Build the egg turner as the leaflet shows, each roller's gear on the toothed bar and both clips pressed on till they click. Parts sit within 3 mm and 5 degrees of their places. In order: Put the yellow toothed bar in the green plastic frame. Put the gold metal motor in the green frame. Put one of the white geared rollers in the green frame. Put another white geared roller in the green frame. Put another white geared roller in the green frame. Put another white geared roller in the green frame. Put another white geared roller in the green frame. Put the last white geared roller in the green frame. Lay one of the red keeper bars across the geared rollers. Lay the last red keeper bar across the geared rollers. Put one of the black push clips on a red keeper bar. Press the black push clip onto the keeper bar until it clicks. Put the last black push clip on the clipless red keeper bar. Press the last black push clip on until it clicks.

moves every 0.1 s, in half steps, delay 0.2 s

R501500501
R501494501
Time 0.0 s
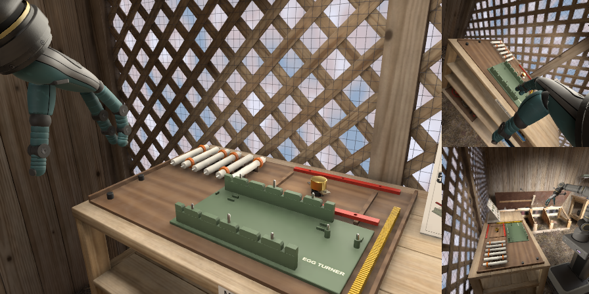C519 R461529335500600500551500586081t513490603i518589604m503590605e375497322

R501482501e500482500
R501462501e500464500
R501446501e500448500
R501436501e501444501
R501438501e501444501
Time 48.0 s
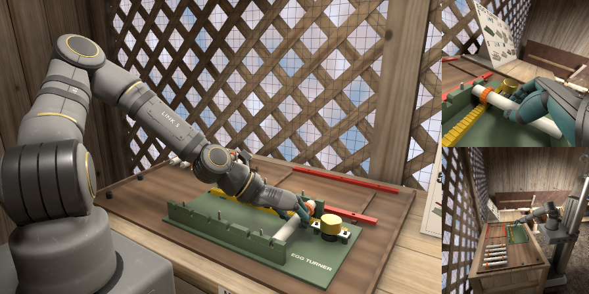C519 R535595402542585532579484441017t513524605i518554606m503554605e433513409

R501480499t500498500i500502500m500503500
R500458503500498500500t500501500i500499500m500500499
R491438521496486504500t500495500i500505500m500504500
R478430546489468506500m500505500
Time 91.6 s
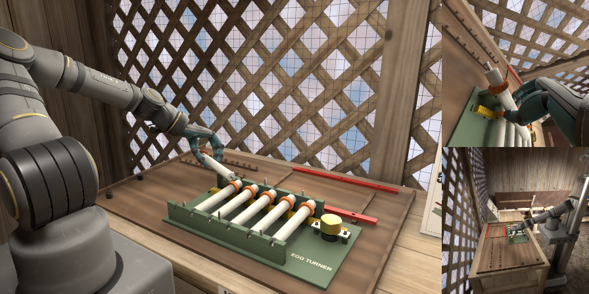C519 R491581451530592475589482542017t513524604i518553605m503554605e407510395

R495494470498592490500
R495496470497592492500t502512497
R495500470497590492500
R494510472497582494500
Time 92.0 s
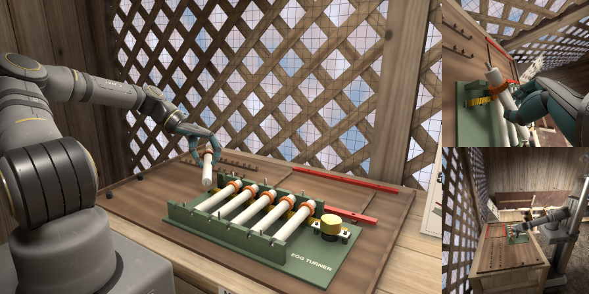C519 R489580446518591463597477491017t513524604i518553605m503554605e409520403

R497534477497562497500
R498550484497538500500
R500548492497518500500
R501534496
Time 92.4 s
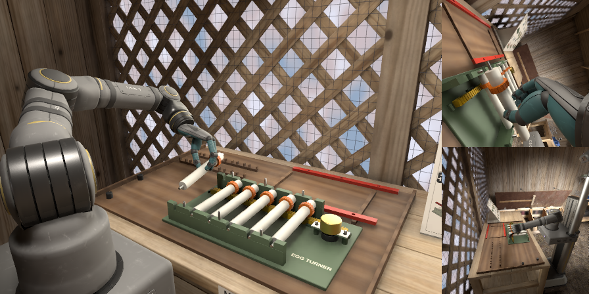C519 R487581442502590457581473448017t513524604i518553605m503554605e419528411

R503516497500502500500
hold
hold
hold
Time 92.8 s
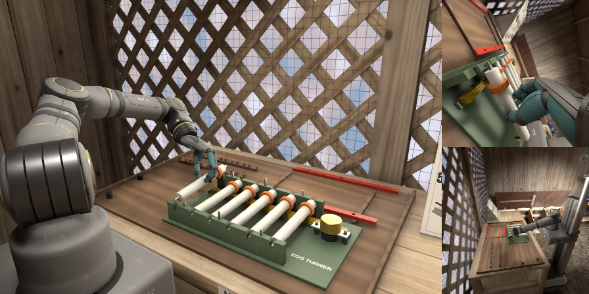C519 R487588441499590456576472442017t513524604i518553605m503554605e421532413

R503516500497500503500
R506530500494500506500
R506538500
R504534498
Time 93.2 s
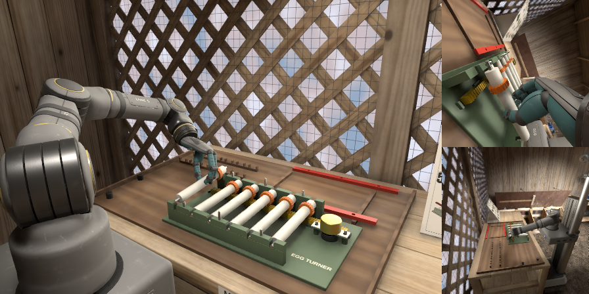C519 R487589440498589455576472442017t513524604i518553605m503554605e421532414

R501526499
R501518499
hold
hold
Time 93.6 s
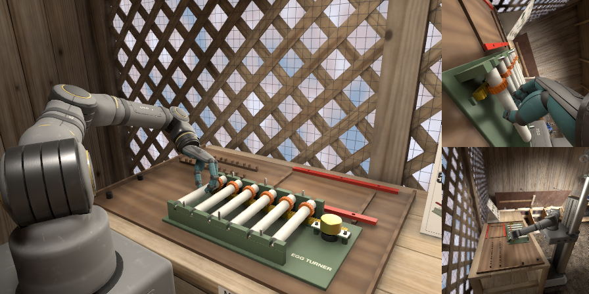C519 R487595441497588453577473442017t513523604i518553605m503553605e424535415

hold
R504504498t501507498i500496499m500498499
Rt501500500i500499500m500499500
Rt500499500i500501500m500501500
R501498499t500499500i500502500m500502500
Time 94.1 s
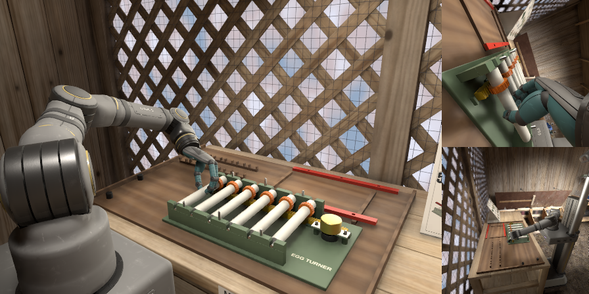C519 R487596441497589454577473442017t513523604i518553605m503553605e424536415

R501478499t500498500i500503500m500503500
R506456497500498500500t500501500i500501500m501500500
R525436494504484501500t500498500i500502500m500502500e480462486
R548430491513468504500i500502500m500502500e470444477
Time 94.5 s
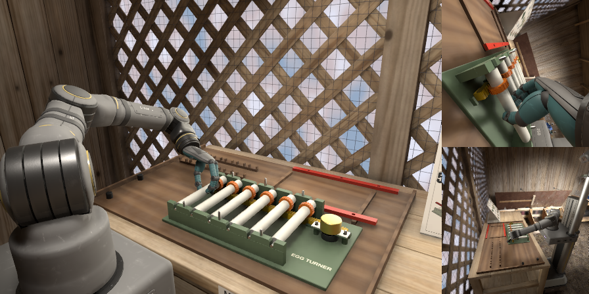C519 R487594441497588454577473442023t513520605i518555605m503556605e424536415

R579444484521446507500t500499500i500503500m500503500
R603468479526430511500m500502500
R617486476527420515500t500501500
R621494475527416518500
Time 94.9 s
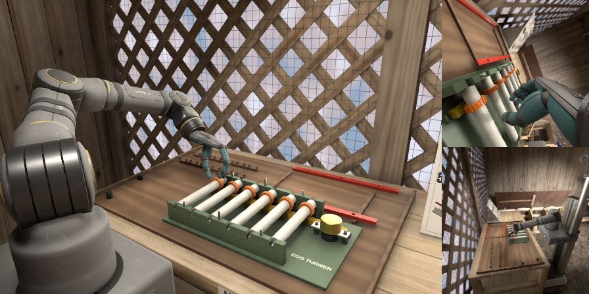C519 R496584439503592461588479457026t513519605i518557605m504558605e420527412

R623498476526414522500
R621500478523414525500
R618500478517418525500
R613498481515422525500e671412420
